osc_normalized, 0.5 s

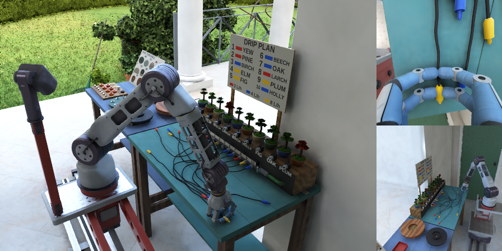R -113 -365 0, 0 -20 -98, 3 -98 20, 0, tips 19 -9 131, 18 5 131, -18 11 130, -18 -11 129. Base. Camera -831 299 915, 73 -50 -46, -56 -83 0

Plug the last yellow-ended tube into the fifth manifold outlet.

[-0.001, 0.002, 0.191, 0.034, 0.006, 0.103, 1.00, 0.000, 0.006, -0.005, 0.000, -0.004, -0.007, 0.000, 0.000, 0.000, 0.000, 0.006, -0.005, 0.000, 0.000, 0.000]
